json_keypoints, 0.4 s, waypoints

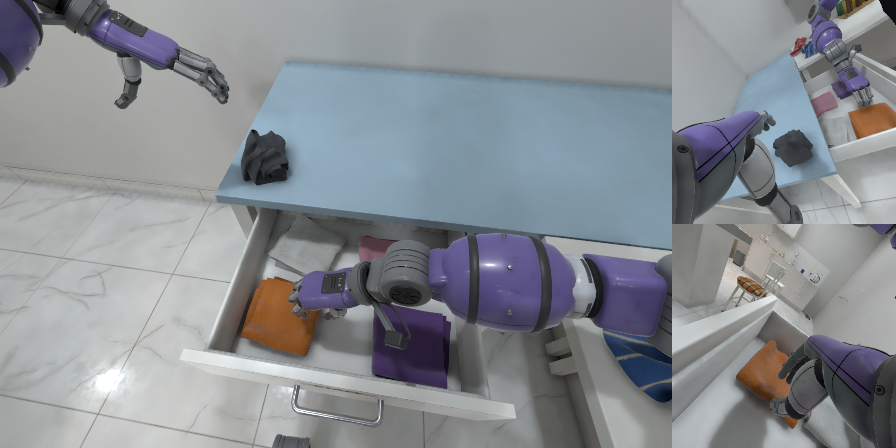R 337 73 737, 0 16 -99, -2 99 16, 30, tips 15 24 124, 21 69 125, 4 70 125, -12 70 121. L 571 351 987, 0 0 -100, -26 97 0, 96, tips 15 36 107, 21 -130 107, 4 -130 108, -13 -131 105. Base. Head 9 54. Camera 169 11 1267, 58 9 -81, 15 -99 0
{"right": {"points": [336.9, 54.5, 855.3, 337.1, 48.5, 732.8, 336.3, 97.9, 740.6], "thumb": [15.4, 24.3, 124.3], "index": [20.9, 69.0, 125.2], "middle": [4.3, 69.5, 125.1], "ring": [-12.4, 69.6, 121.4]}, "left": {"points": [571.2, 351.1, 1106.8, 556.0, 406.6, 986.6, 586.3, 294.6, 987.0], "thumb": [14.8, 35.9, 106.7], "index": [20.9, -129.7, 107.2], "middle": [3.8, -130.2, 108.2], "ring": [-12.8, -130.6, 104.8]}, "base": [0.0, 0.0, 0.000], "head": [0.151, 0.948]}

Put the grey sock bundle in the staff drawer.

{"right": {"points": [339.2, 44.5, 891.3, 339.4, 37.4, 768.9, 339.5, 86.9, 776.3], "thumb": [15.3, 24.4, 124.3], "middle": [3.8, 69.9, 125.6], "ring": [-12.9, 68.8, 122.0]}, "left": {"points": [579.2, 336.1, 1104.9, 564.2, 390.6, 984.1, 594.4, 278.6, 985.6], "thumb": [14.7, 32.5, 111.3], "index": [20.8, -122.3, 113.7], "middle": [3.9, -123.8, 114.2], "ring": [-12.8, -123.6, 111.0]}, "base": [0.2, -0.1, 0.000]}
